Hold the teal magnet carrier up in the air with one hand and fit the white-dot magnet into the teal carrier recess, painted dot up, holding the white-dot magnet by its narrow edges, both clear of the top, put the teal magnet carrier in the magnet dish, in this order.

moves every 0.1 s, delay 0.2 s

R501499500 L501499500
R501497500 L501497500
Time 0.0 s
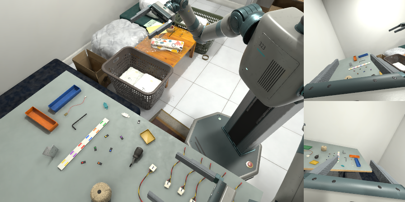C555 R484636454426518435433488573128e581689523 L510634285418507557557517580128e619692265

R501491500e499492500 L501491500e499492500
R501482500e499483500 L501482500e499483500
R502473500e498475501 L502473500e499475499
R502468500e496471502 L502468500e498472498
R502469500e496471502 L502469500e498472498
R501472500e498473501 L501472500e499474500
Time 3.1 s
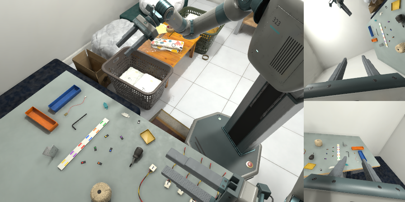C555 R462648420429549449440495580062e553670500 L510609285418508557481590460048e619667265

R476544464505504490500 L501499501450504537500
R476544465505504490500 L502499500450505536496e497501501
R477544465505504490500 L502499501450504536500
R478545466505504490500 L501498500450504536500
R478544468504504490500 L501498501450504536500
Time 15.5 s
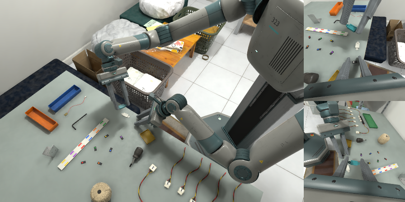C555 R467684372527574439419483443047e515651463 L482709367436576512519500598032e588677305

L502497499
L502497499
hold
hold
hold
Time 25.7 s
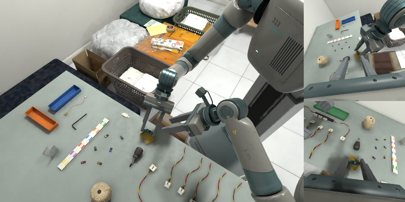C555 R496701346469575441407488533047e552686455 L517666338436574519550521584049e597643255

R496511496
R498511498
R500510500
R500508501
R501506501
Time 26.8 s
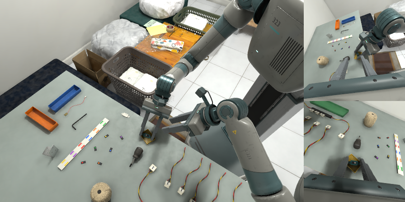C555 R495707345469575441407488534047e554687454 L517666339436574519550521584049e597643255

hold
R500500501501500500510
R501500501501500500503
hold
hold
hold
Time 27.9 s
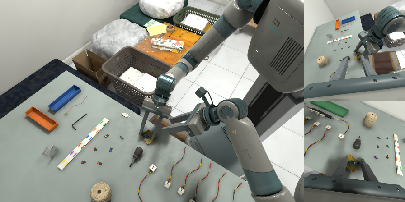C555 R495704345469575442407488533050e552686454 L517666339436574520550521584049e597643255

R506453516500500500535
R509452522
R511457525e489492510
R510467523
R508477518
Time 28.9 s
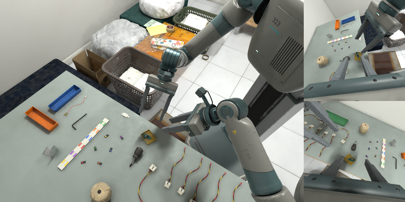C555 R499680357469575442407488533085e545681458 L517666339436574520550521584049e597643255

hold
hold
hold
hold
hold
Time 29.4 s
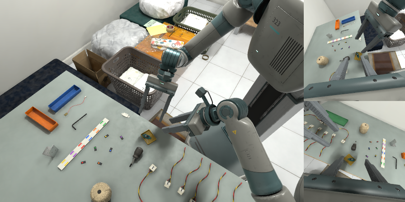C555 R499680357469575442407488533085e545681458 L517666339436574519550521584049e597643255

hold
hold
hold
hold
hold
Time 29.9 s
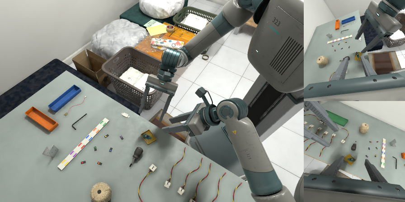C555 R499680357469575442407488533085e545681458 L517666339436574519550521584049e597643255

done
